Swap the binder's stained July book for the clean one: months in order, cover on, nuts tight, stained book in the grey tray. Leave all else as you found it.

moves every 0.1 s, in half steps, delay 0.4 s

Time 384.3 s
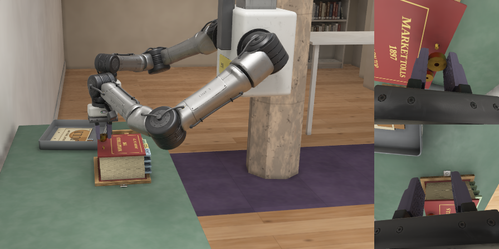C518 R426647735500600499595500531042e469610804 L431652667500600500404500473026e487624610

L500520500
L500514500
L500510500500506500500
L500504500500544500500
L500502500500588500500e486472483
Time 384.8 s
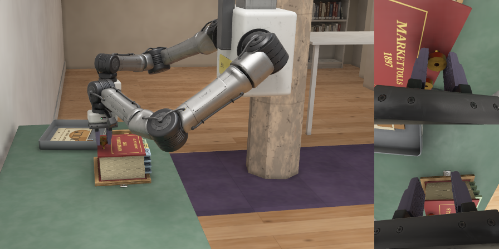C518 R426647735500600500595500531042e469610804 L431658668500600500404500473026e488626611

L500502500500610500500
L501502498500614500500
L501502498500616500500
L499502497500616500500
L498502499500614500500e485466485
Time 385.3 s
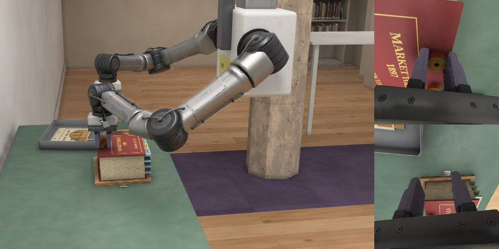C518 R426647735500600500595500531042e469610804 L431660668500600500400500493026e487624610

L498502499500614500500
L498502499500616500500
L498502499500614500500
L498502499500614500500
L498502499500616500500
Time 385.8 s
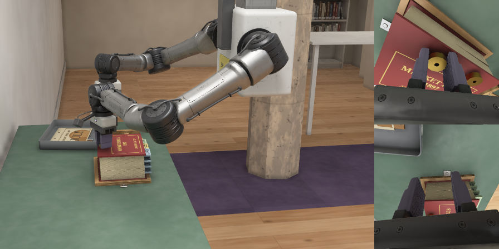C518 R426647735500600500595500531042e469610804 L431660668500600500451500587025e484617606

L498502499500616500500e490472494
L497502501502614501500
L497502501500614500500
L497502501500614500500
R499500502 L497502501500614500500
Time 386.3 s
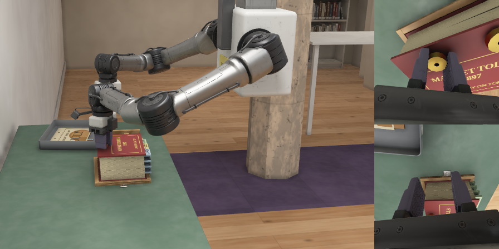C518 R426647735500600500595500531042e469610804 L431660668500600500549500587025e481610603

L497502501500616500500e491476500
L497502501501616498500
L499502502501616498500
L499502502500614500500
L499502502500614500500
